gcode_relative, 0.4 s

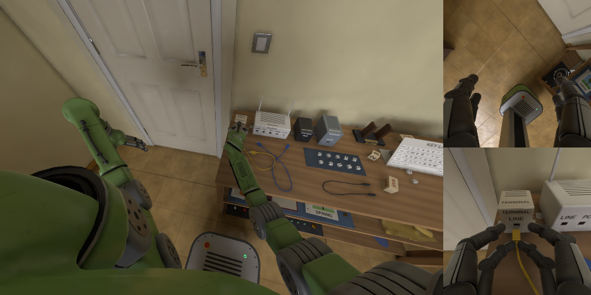R 717 59 56, 87 1 -49, 1 -100 0, 36, tips 18 -26 147, 18 26 146, -18 7 147, -18 -11 148. L 367 509 163, 8 0 -100, 70 -71 5, 126, tips 18 74 147, 18 -74 147, -18 -74 147, -18 74 147. Base. Camera 105 19 707, 58 14 -80, 23 -97 0

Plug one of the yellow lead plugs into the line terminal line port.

T1 G91 G1 X8.6 Y-0.5 Z0.2 A0.0 B0.0 C0.0 S36.0
